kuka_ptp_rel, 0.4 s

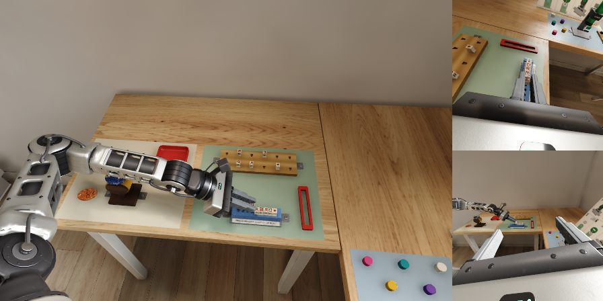R joints 5 25 54 141 -68 90 -29, 300 -252 289, 59 80 -7, 80 -57 18, 110. L joints 42 72 -59 119 -119 27 11, 483 204 66, 65 -53 -55, -63 -77 0, 12. Torso joints 324. Camera 259 -53 715, 33 53 -78, 83 -55 -3

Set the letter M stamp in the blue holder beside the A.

R: PTP_REL {A1 0.08, A2 0.11, A3 -0.01, A4 0.00, A5 0.03, A6 -0.04, A7 0.13}
L: PTP_REL {A1 2.34, A2 0.35, A3 -3.13, A4 -0.15, A5 -0.69, A6 -1.08, A7 1.08}
L: GRIP(0.0)
